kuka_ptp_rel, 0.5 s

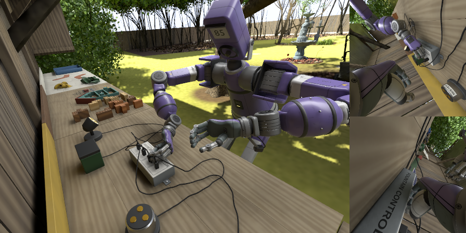R joints 123 28 -122 102 -33 -43 45, 647 14 63, 99 -1 -17, 1 100 0, 8, tips 12 38 123, 21 61 126, 5 61 126, -13 57 122. L joints 144 80 -120 124 -22 -6 25, 576 216 196, 99 -1 -17, 1 100 1, 23, tips 15 -28 124, 21 -66 125, 4 -66 125, -12 -67 122. Torso joints 318. Base. Camera 871 519 513, -52 -73 -45, -79 60 -7

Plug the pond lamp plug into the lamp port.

R: PTP_REL {A1 3.24, A2 -0.12, A3 -1.03, A4 2.40, A5 2.85, A6 -0.90, A7 -0.69}
R: GRIP(17.5)
R: SET_thumb({thumb_x -6.4, thumb_y -49.8, thumb_z 26.6})
R: SET_index({index_x 2.1, index_y 33.7, index_z 13.7})
R: SET_middle({middle_x -0.9, middle_y 20.8, middle_z 7.6})
R: SET_ring({ring_x -1.0, ring_y 16.2, ring_z 2.9})
L: PTP_REL {A1 1.62, A2 0.31, A3 -1.26, A4 0.43, A5 0.87, A6 0.01, A7 -0.73}
L: GRIP(22.8)
SET_torso({t1 -1.5})
